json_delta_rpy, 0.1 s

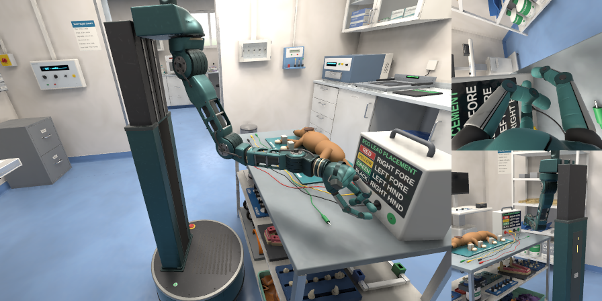R 621 -361 112, 64 -52 -56, -33 47 -82, 27, tips 0 30 107, 16 9 153, -15 9 153. Base. Camera 266 -830 518, -8 91 -42, 100 6 -5

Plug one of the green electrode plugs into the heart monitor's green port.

{"arm": {"position": {"x": -9.9, "y": 2.7, "z": -6.8}, "rotation": {"roll": 0.2, "pitch": 1.7, "yaw": -3.7}, "grip": 0.19}}
